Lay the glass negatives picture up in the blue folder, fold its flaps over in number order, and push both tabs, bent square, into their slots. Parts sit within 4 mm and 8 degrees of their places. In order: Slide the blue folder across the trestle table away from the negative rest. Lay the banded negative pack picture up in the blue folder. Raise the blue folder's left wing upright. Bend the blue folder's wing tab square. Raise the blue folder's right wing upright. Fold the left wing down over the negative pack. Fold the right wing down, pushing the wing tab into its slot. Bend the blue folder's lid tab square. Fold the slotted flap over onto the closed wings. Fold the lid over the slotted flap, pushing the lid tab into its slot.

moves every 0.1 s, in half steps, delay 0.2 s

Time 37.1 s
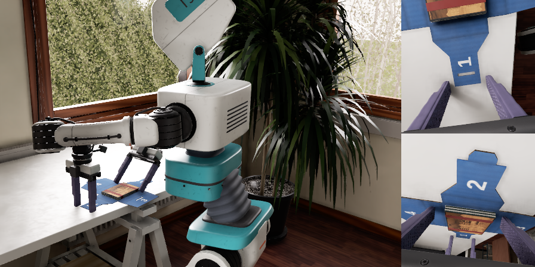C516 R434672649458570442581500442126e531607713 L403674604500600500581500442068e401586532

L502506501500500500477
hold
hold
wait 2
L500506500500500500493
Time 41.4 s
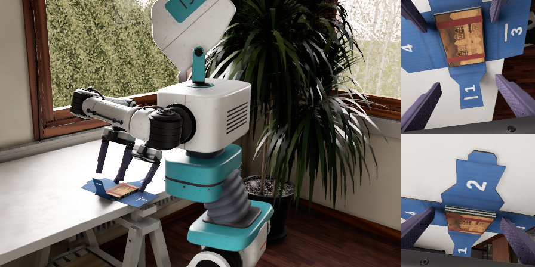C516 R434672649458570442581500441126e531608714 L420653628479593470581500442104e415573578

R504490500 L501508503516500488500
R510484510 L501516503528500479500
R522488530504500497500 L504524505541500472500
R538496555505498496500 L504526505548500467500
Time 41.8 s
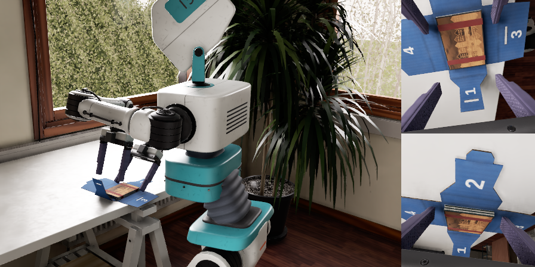C516 R435670650459570442581500442126e532606714 L421655629487598482581500442104e410575570

R554498576506498497500 L505526507550500464500
R558500580506500497500 L505528507550500464500
R552502575505500496500 L506528506550500464500
R537506553 L506528506550498464500e505568395
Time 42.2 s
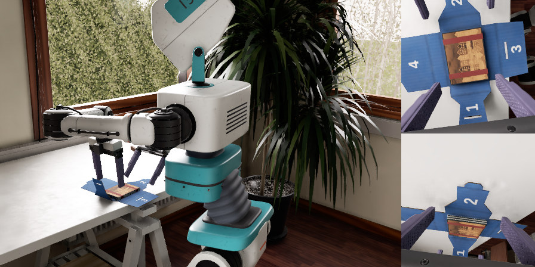C516 R446669665461574445581500442126e544599715 L422661630513597519581500442104e402586544

R516510525501498498500 L505526507550498464500
R505514507 L503526506545500468500
R502518501 L501528503537500475500
R500512500 L501522503526500482500
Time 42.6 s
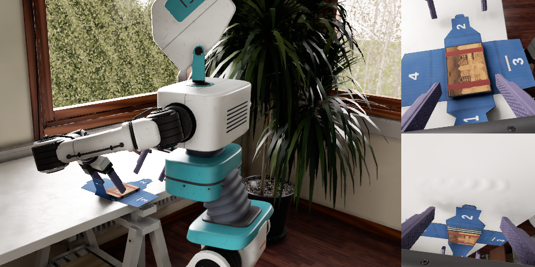C516 R451671672462575446582500443126e548596715 L423666631535580549582499442104e403597527

L501516503513500493500
L499518502
L500524500500500500500
L501520498
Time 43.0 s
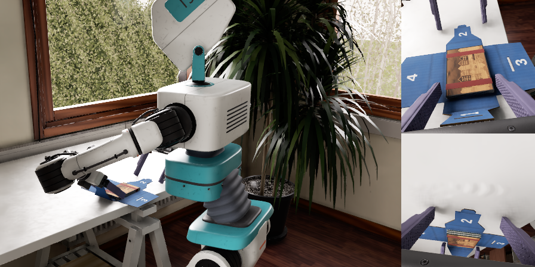C516 R451672672462575446582500443125e547597715 L423671632542567561582500442104e408609519

L502520497
hold
hold
R500502500500500500460
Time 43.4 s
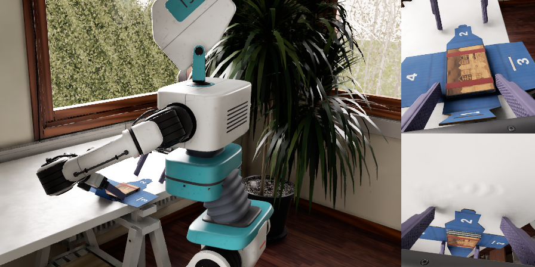C516 R451672672462575446582500443125e547597715 L423671632543566562582500443104e408610519

R500502500500500500460
R500504500500500500460
hold
R498502499501500498460
R497502501501500498460
R498502499500500500460
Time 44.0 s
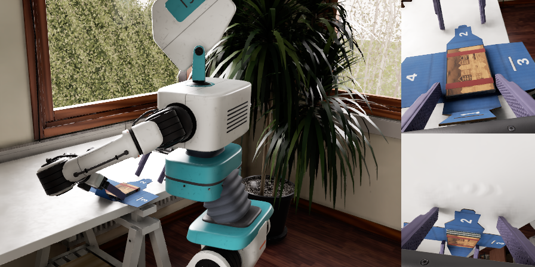C516 R452672672462575446582500442090e547597715 L423671632543566562582500443104e408610519

R501502498500500500460
R500502500500500500477
hold
R497502501500500500492
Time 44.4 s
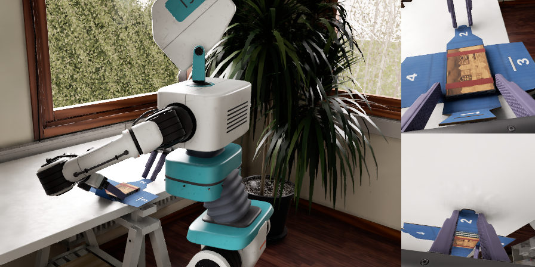C516 R451672672462576446582500443027e547597715 L423671632543566562582500443104e408610519

R498502499507500495492
R499502497519500486500
R499502497527500481500
R497502496527498481500
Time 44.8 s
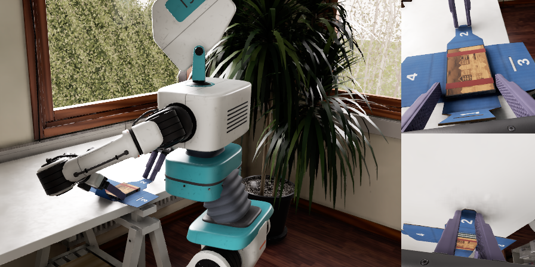C516 R451672672466581453582500442027e545597716 L423671632543566562582500443104e408610519

R497502496527498481500
R497502496527498481500
R497504496527498481500e436504499
R499504497527500481500
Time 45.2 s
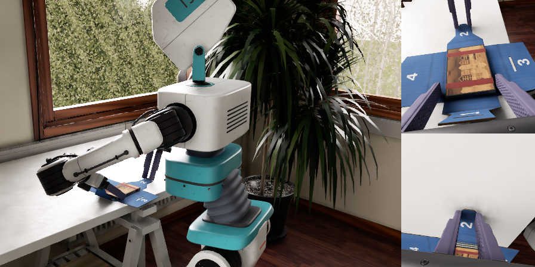C516 R451673672481594473582500442027e534599716 L423671632543566562582500443104e408610519

R499504497527500481500
R499504497527498481500
R498504499527498481500
R498504499527500481500
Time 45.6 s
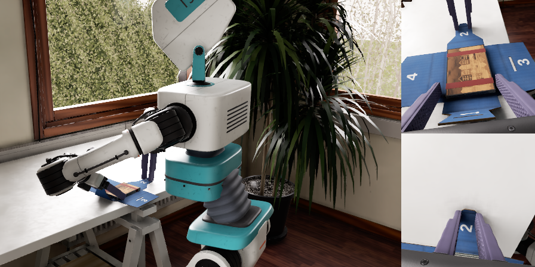C516 R451673671496600495582500442027e517600714 L423671632543566562582500443104e408610519

R498502499519500486500
hold
hold
hold
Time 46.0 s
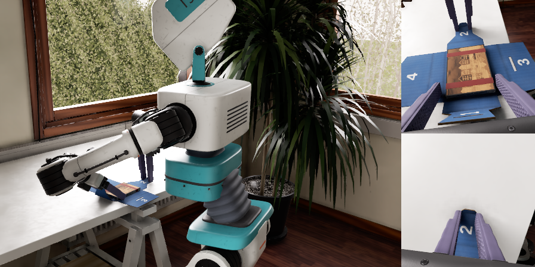C516 R451673671507599510582500442027e506601710 L423671632543566562582500443104e408610519

R498504499500500500537
hold
hold
hold
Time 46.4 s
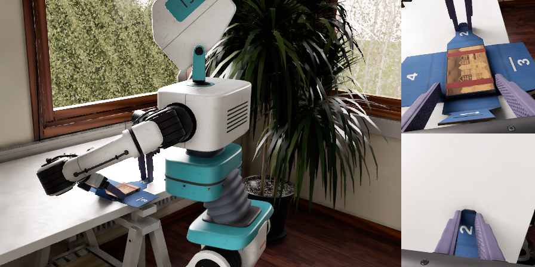C516 R451673671507599510582500442027e506601710 L423671632543566562582500443104e409610519

hold
hold
hold
R504500509497500501500
R512498523493500505500
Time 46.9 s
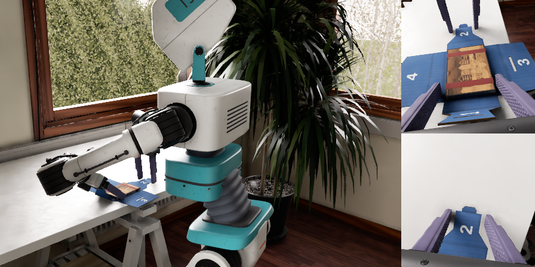C516 R451674671507599510582500442064e506601710 L423671632543566562582500443104e408610519

R513496539489500508500
R502498554486500508500
R487500552489500508500
R475502537
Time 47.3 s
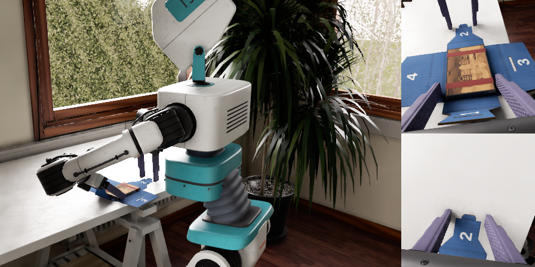C516 R453673677502600504582500442064e517599714 L423671632543566562582500443104e408610519

R477504517
R484504500
R492502493
R493498492
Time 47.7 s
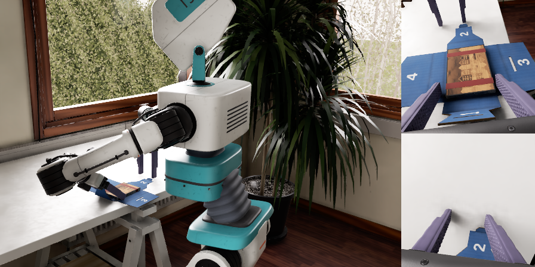C516 R449673684500600500582500442064e517598715 L423671632543566562582500443104e409610519

R493496492
R491494491
R489494487
R488498484
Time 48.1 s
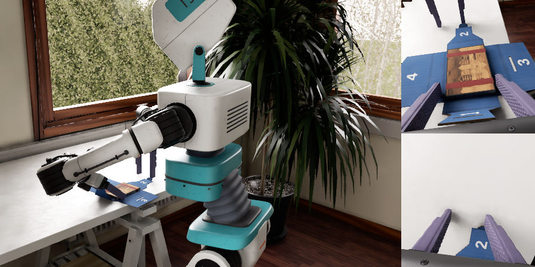C516 R448672683500600501582500442064e515599714 L423671633543566562582500443104e409610519

R489502487
R491506491
R495508493
R496510495
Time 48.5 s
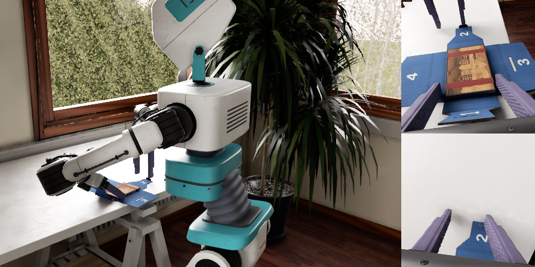C516 R446672680500600500582500442064e513599713 L423671632543566562582500443104e408610519

R496510495
R498510499
R500508500
hold
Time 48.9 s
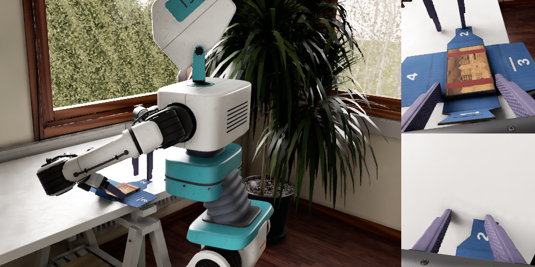C516 R445673679500600500582500442064e512600713 L423671632543566562582500443104e408610519

hold
hold
R499500502
R499488502
R500482500
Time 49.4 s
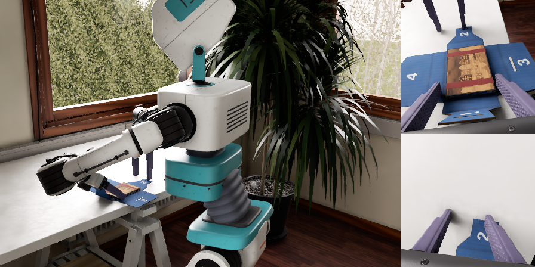C516 R445673679500600500582500442064e512600713 L423671632543566562582500443104e408610519

R500484500
R514492487
R537496466
R540506465
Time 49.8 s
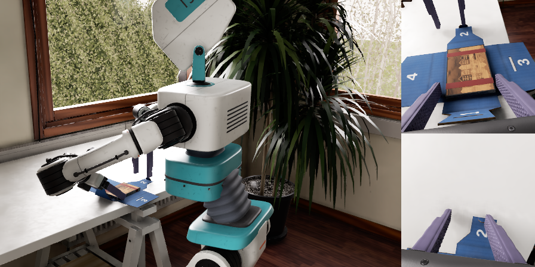C516 R447670677500600500582500442064e512599713 L423671632543566562582500443104e408610519

R519516483
R502522497
R499522502
R499516502
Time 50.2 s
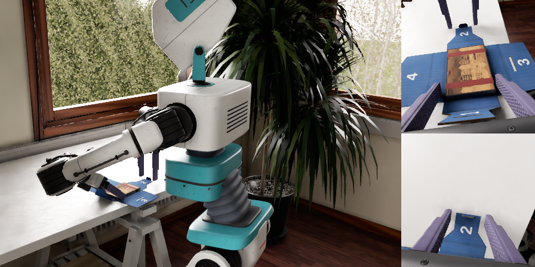C516 R452673673500600500581500442064e515600713 L423671632543566562582500443104e408610519

hold
hold
R498504499500500500481
hold
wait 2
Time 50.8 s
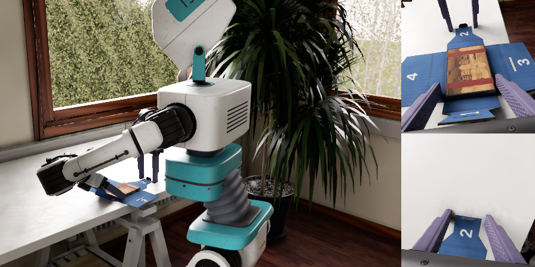C516 R452674673500600500582500442064e515601713 L423671632543566562582500443104e409610519

hold
R499504502500500500493
R498496499
R497472496500502500504
